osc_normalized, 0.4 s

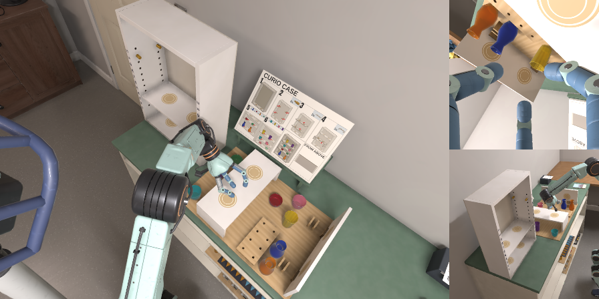R 493 11 214, -7 -73 -68, 99 1 -12, 50, tips 0 -33 147, 28 16 147, -29 17 147. Base. Camera 73 -134 1071, 51 26 -82, 53 -85 7

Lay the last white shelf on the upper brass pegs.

[-0.035, -0.473, 0.041, 0.206, -0.277, -0.570, 0.29, 0.000, 0.000, 0.000, 0.000, 0.000, 0.000, 0.000, 0.000, 0.000, 0.000, 0.000, 0.000]
